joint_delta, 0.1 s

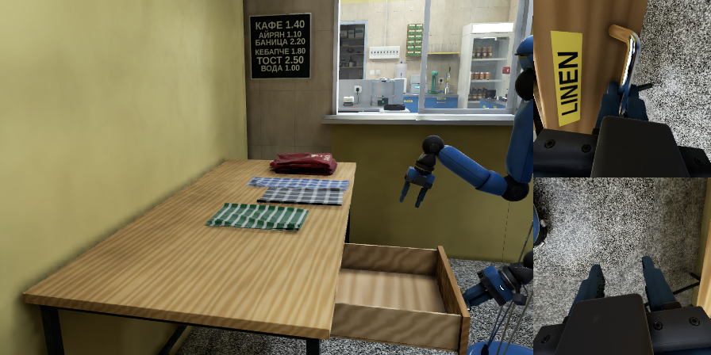R joints -2 -2 126 0 -107 -88, 458 -201 862, 30 1 -95, 95 0 30, 50. L joints -4 -40 107 -8 -15 -79, 327 208 691, 78 -1 -62, -62 -1 -78, 12. Torso joints 627. Base. Camera 611 1436 1359, 23 -94 -25, -97 -23 -2

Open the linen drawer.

R498499503499499501500 L508491505511499480488 B500500500
